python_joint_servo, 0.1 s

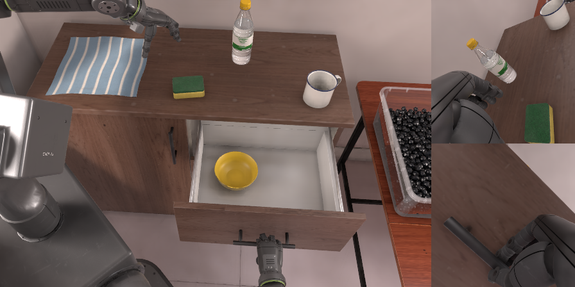R joints 13 62 -56 108 -152 -12 -163, 432 -156 658, 43 48 -77, 49 59 64, 0, tips 13 32 104, 18 45 106, 7 43 104, -11 44 102, -24 45 93. L joints -12 123 29 115 101 -59 44, 481 295 1029, 0 0 -100, -100 0 0, 81, tips 13 10 103, 18 -89 104, 3 -90 105, -11 -90 102, -24 -88 86. Torso joints 570. Camera 99 -341 1610, 39 44 -81, 75 -66 1
right.servo_j([0.219, 1.088, -0.974, 1.886, -2.649, -0.218, -2.853])
right.gripper.move(0.000)
right.move_thumb(0.013, 0.032, 0.104)
right.move_index(0.018, 0.045, 0.106)
right.move_middle(0.007, 0.043, 0.104)
right.move_ring(-0.011, 0.044, 0.102)
right.move_little(-0.024, 0.045, 0.093)
left.servo_j([-0.208, 2.148, 0.498, 2.007, 1.754, -1.031, 0.760])
left.gripper.move(0.081)
left.move_thumb(0.013, 0.010, 0.103)
left.move_index(0.018, -0.089, 0.104)
left.move_middle(0.003, -0.090, 0.105)
left.move_ring(-0.011, -0.090, 0.102)
left.move_little(-0.024, -0.088, 0.086)
torso.move(0.570)

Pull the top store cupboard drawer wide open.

right.servo_j([0.208, 1.098, -0.969, 1.893, -2.642, -0.223, -2.850])
right.move_thumb(0.019, 0.071, 0.077)
right.move_index(0.015, 0.018, 0.091)
right.move_middle(0.004, 0.034, 0.098)
right.move_ring(-0.010, 0.037, 0.099)
right.move_little(-0.022, 0.040, 0.091)
left.servo_j([-0.207, 2.149, 0.498, 2.008, 1.753, -1.032, 0.762])
